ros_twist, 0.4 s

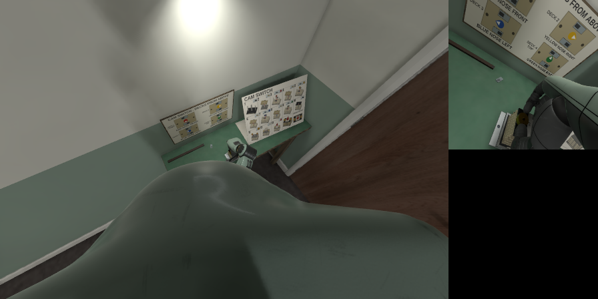R 502 -156 71, 2 1 -100, 99 13 2, 13, tips 22 33 129, 23 80 131, 8 52 85, -13 50 74. Camera 91 -14 965, 44 -10 -89, -22 -98 0

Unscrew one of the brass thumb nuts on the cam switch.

twist: {linear: {x: -0.005, y: -0.002, z: 0.001}, angular: {x: 0.00, y: -0.01, z: -0.97}}
gripper: {position: 0.014}
thumb: {thumb_x: 0.000, thumb_y: 0.000, thumb_z: 0.000}
index: {index_x: 0.000, index_y: 0.000, index_z: 0.000}
middle: {middle_x: 0.000, middle_y: 0.001, middle_z: 0.004}
ring: {ring_x: 0.000, ring_y: -0.001, ring_z: 0.006}
